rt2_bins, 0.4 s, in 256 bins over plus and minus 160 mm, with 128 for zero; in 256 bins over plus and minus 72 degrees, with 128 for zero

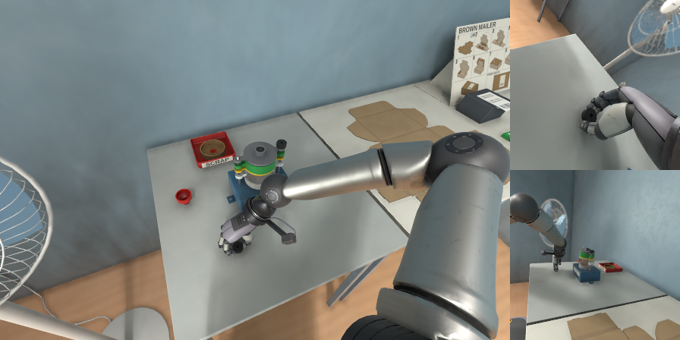R 379 -90 14, 0 -1 -100, 9 100 -1, 20, tips 13 22 104, 20 55 105, 5 54 105, -9 34 54. Base. Head -22 48. Camera 124 -32 580, 62 -26 -74, -38 -92 0

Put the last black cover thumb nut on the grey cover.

0 134 126 156 128 128 129 240 127 125 130 128 129 129 128 128 129 128 128 126 128 128 128 128 128
